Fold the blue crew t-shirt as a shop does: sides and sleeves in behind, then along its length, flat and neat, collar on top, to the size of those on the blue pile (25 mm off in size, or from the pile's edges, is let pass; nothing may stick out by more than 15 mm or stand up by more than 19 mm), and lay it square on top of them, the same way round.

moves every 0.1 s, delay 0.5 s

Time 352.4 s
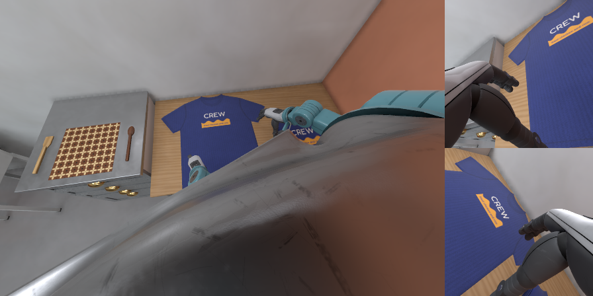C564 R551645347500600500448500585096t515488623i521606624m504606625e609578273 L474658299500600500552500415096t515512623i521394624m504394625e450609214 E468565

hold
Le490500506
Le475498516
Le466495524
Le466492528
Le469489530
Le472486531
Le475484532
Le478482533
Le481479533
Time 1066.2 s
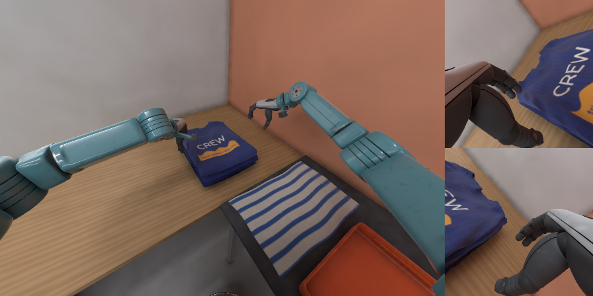C542 R540592398486598516434478572070t515505624i521589625m504590625e581558306 L461592362499598521505521402070t515496624i521410625m504411626e403555284 E492542

R498501495501495499500t500505500i500495500m500495500 L505501497499504501500i500501500m500501500
R497501493501494499500t500502500i500499500m500499500 L506501497499505501500t500489500i500507500m500504499
R497501493501494499500t500508500i500495500m500498500 L506501497499506501500t500498500i500502500m500502500
R497502493501493498500t500501500i500498500m500498500 L506501496498507501500t500494500i500504500m500503500
R497502492502492498500t500505500i500496500 L507502495498507501500t500502500i500501500
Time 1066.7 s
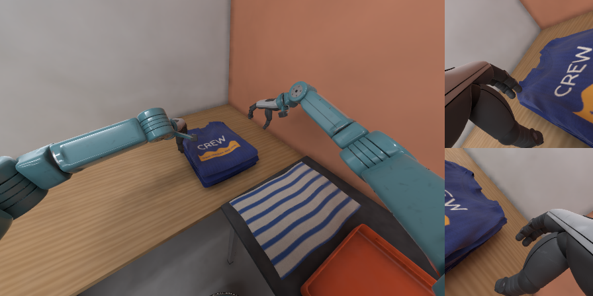C542 R540592398486598516433479571070t515505624i521589625m504590625e581558306 L461592362499598521505521402070t515495624i521410625m504411626e403555284 E492542

R496502491502491498500t500498500i500501500 L508502496498507501500
R497502491501491498500i500501500 L508502496498508502500
R496502490501490498500 L508502495498508502500
R495502490502490498500 L509503495498509501500
R495502489502490498500 L510503495498509502500
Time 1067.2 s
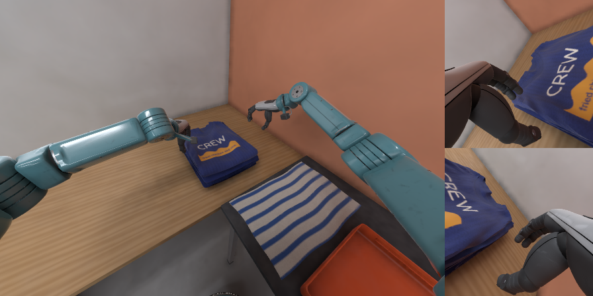C542 R538593395487598516425479563059t515511624i521584625m504586625e582559305 L464593360499598519494519402058t515489624i521416625m504414625e403555284 E492542

R496503489502489498500 L510503494497509502500
R496503489502488497500 L510502494497510502500
R495503489502489497500 L510502494497510502500
R494502488501488498500 L510502494497510502500
R495503488501488498500 L511503494497511502500
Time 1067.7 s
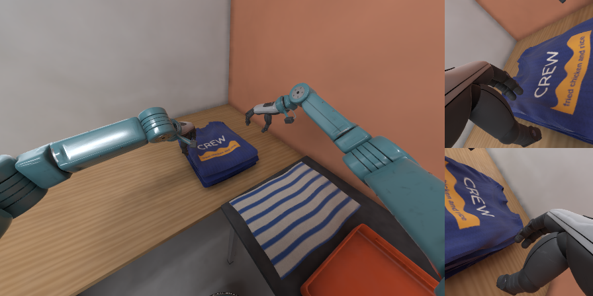C542 R536594389487598518414480548060t515510624i521584625m504585625e584561304 L468594358499599516478515403060t515491624i521416625m504415625e403554285 E492542

R495502488502488497500 L511503494497511502500
R495503487502488497500 L511503494498511502500e503496502
R495503488502488497500 L511503494498511501500
R495504488502488497500 L511503494497511500500
R494504488501487497500 L510504494497511500500
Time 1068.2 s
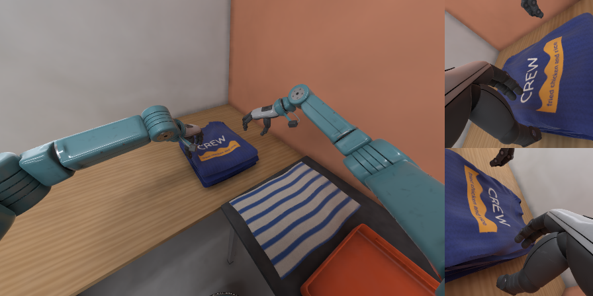C542 R534595383488598518405483528060t515510624i521584625m504585625e584562304 L474595354497599511461509408060t515491624i521416625m504415625e405554286 E492542

R495504488501487498500 L509504495498510500500
R495504489501488498500 L509504495498510499500
R495504489501488498500 L510504495498510499500
R495504490500489497500 L510504495498510499500
R495504490500489497500 L509503496498510499500
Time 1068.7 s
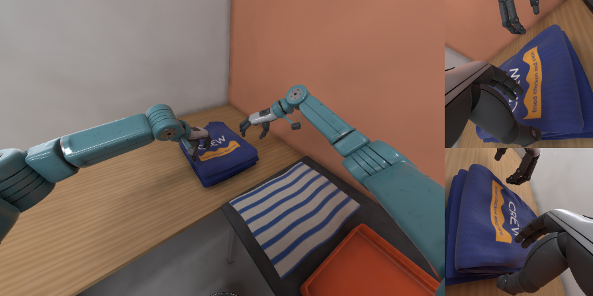C542 R531597377489597520401488505060t515510624i521584625m504585625e583563304 L480597351496600507443504418060t515491624i521416625m504415625e407553287 E492542

R495504490501489498500 L508503496498510499500
R495503491501489498500 L508504496498509499500
R496504491501490498500 L508504496499509500500
R496504492501491498500 L507504496499508500500
R497505493500492498500 L506505496498508500500
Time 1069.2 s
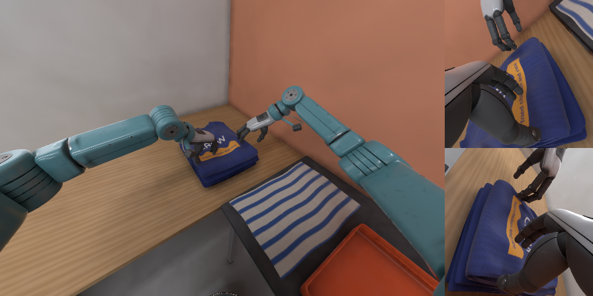C542 R528599371489598519402492483060t515510624i521584625m504585625e581563305 L485599348498600504428502430060t515491624i521416625m504415625e409554288 E492542

R498505494500492498500 L505506497498507499500
R498507495 L504507498
R499509496500498500500 L503508499500501500500
R500510497500499500500 L502510499
R500510498e503502499 L501510499
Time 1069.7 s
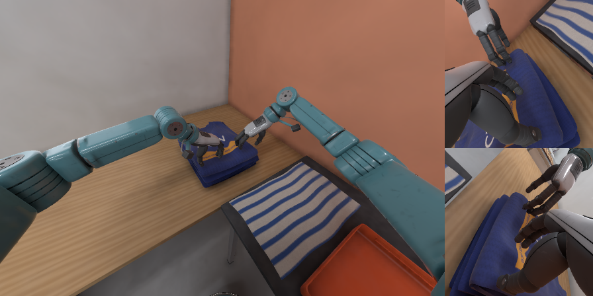C542 R526601366489598518406496465060t515510624i521584625m504585625e579563305 L489601346500600501418500443060t515491624i521416625m504415625e412556289 E492542

L500506499e499500500
R500502500
hold
hold
hold
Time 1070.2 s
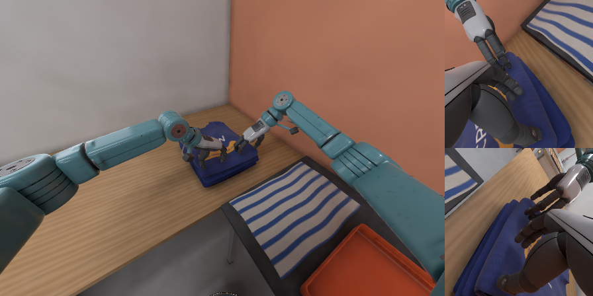C542 R525605364489598518409498459060t515510624i521584625m504585625e579565305 L490606345500600500415500447060t515491624i521416625m504415625e413559288 E492542

hold
L500500501
hold
hold
hold
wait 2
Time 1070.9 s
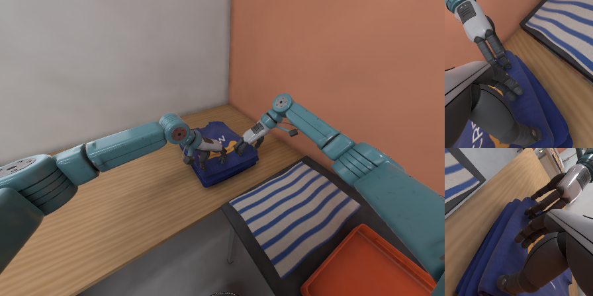C542 R525607364489598518409498459060t515510624i521584625m504585625e579564305 L490606345500600500415500447060t515491624i521416625m504415625e413558288 E492542

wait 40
R500501500 L500502500
R500503500 L500504500
R500504500 L500505500
R500504500 L500504500
R500504500 L500504500
R500505500 L500504500
R500505500 L500504500
R500504500 L500504500
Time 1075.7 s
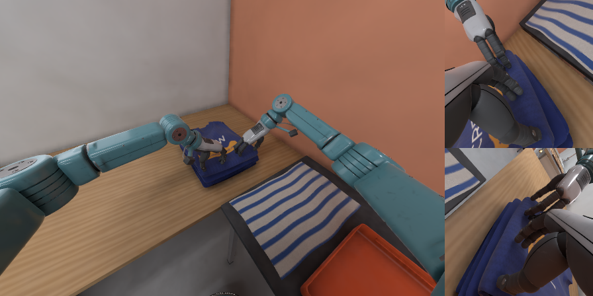C542 R525607364489598518409498459060t515510624i521584625m504585625e579565305 L490607345500600500415500447060t515491624i521416625m504415625e413559288 E492542

R500504500 L500504500
R500504500 L500505500
R500504500 L500505500
R500505500 L500505500
R500505500 L500505500
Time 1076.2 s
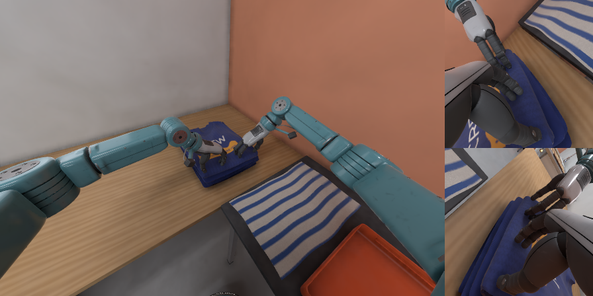C542 R525610364489598518409498459060t515510624i521584625m504585625e578566304 L490609345500600500415500447060t515491624i521416625m504415625e414560288 E492542

R500504500 L500505500
R500504500t500499501 L500505500
R500505500 L500505500
R500505500 L500506500
R500500501 L500500501
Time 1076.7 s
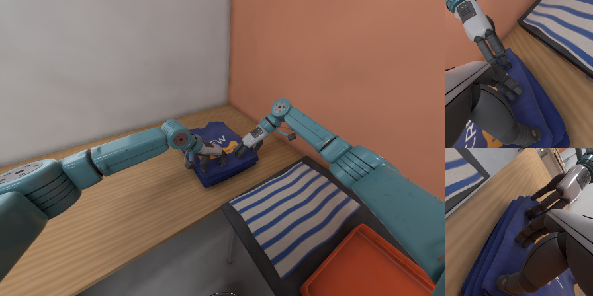C542 R525612364489598518409498459060t515510624i521584625m504585625e578567304 L491611345500600500415500447060t515491624i521416625m504415625e414561288 E492542

hold
hold
Lt499500500
Li500499500
Rt501499499
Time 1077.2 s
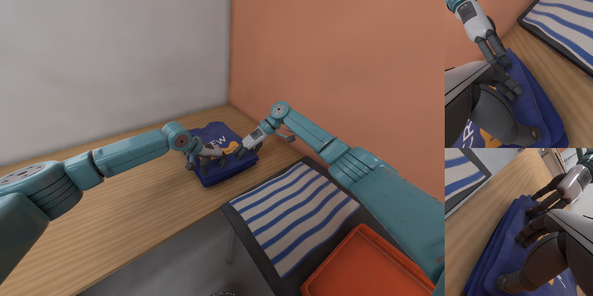C542 R525613364490598518409498459060t515509625i521584625m504585625e578567304 L491613345500600500415500447060t515491624i521416625m504416625e414561288 E492542

Rt501498499i500499500
R500502501t500503500i500496500m500498500 L499502500
R500503501t500507500i500493500m500496500 L499503500
R500504501t500505500i500495500 L499504500i501500500
Lt501500500
R500504500i500498500m500498500 L499504501
Rt500502500i500499500 Lm501500501
Rt500502500 L500504500
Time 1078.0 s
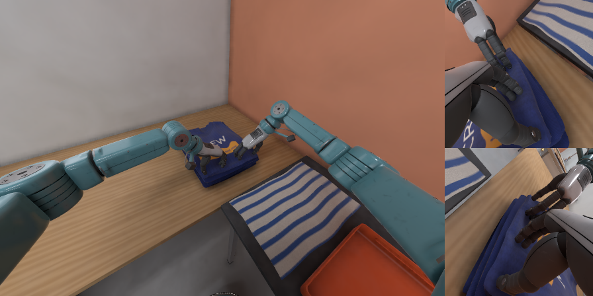C542 R525613364490598518409498459058t515510624i521582625m504584625e578567304 L491612345500600500415500447060t515491624i521415625m504416625e414561288 E492542

R500504501 L500505500
R500505501t500502500 Li499500500
Lm500499500
Rt500501500
Li500501500m499499500
L499505500
hold
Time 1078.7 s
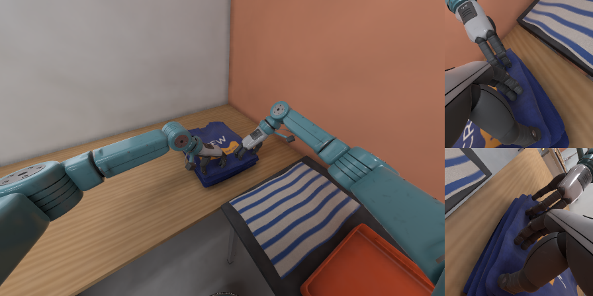C542 R525613364490598518409498459054t515511624i521579625m504581625e578567304 L491613346500600500415500447060t515491624i521415625m505416625e414562288 E492542

L499506500t500500501
Lm500499501
hold
hold
Lt500502499
Lt500498500i500503500m500501500
Lt501493499i500506500m500504499
Lt501494500
L499505500
Lt500498500m500504500
Lt500499500
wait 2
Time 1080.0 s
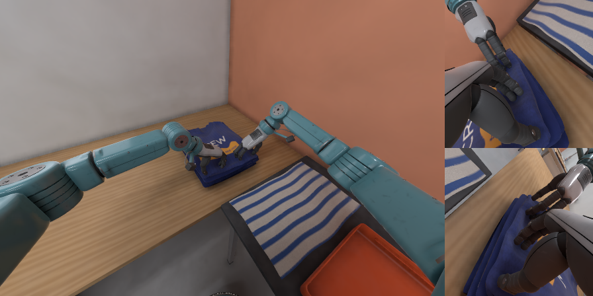C542 R525613364490598518409498459054t515511624i521579625m504581625e578567304 L491613345500600501415501447054t515487624i521419625m504418625e414562288 E492542

R501503501 L499504500t500499500i500501500
R501502501 L499503500t500499500m500502500
R501501501 L499502500t499500500
R500500501 L499500500
R500498501 L499499500
R501497500 L499498500
R501496500 L499496500
R500496500 L499495500
R500495500 L499495500t501500500
R500495500m500499500 L500496500i500501500m500501500
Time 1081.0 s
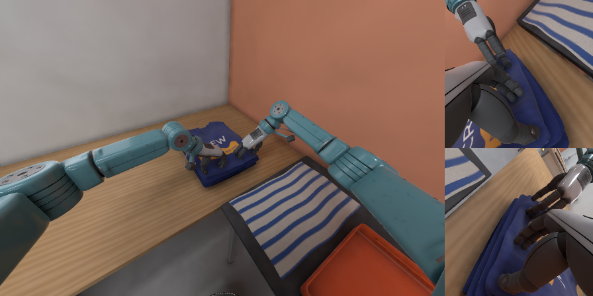C542 R525613364490598518409498459054t515511624i521579625m504581625e578567304 L491612345500600500415500447053t515488624i521420625m504419625e414561288 E492542

R500495500t500501500 L500496500
R500495500 L500495500
R500496500 L500496501m500501500
R500497500 L500497500
R500497501i500499500 L500497500
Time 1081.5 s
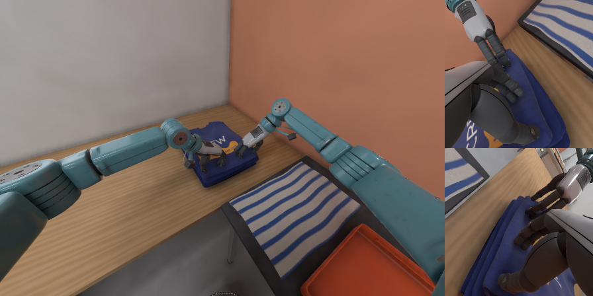C542 R525610364490598518409498459053t515512624i521579625m504580625e578566304 L490610345500600500415500447052t515488624i521420625m504420625e414560288 E492542

R500497501t500497500i500506500m500505500 L500497500t500499500i500501500
Lt500503500i500495500m500494500
hold
Rm500501500
hold
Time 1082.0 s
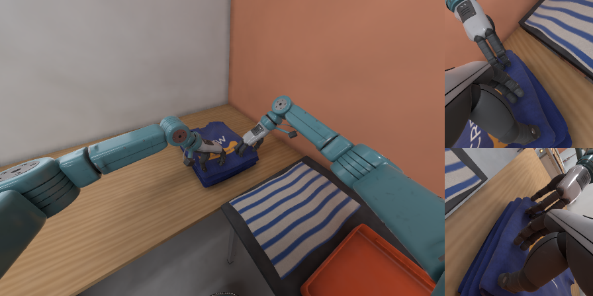C542 R525608364489598518409498459052t515512624i521578625m504580625e578565305 L490608345500600500415500447051t515488624i521421625m504421625e413559288 E492542

hold
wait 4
L500501499
hold
hold
hold
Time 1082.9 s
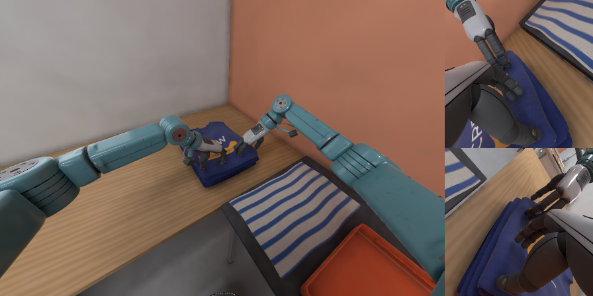C542 R525608364489598518409498459060t515510624i521584625m504584625e578565305 L490608345500600500415500447059t515490624i521416625m504416625e413559288 E492542

R500498501500501500500 L499496501499498500500
R499495502500502500500 L498493502499495500500
R499493502500503500500 L497491503500494500500
R498493502 L497491503501493500500
R499494503499502501500 L497492503500493500500
R498494504499503501500 L496494503500492500500
R498495504500504501500 L496495504500491500500
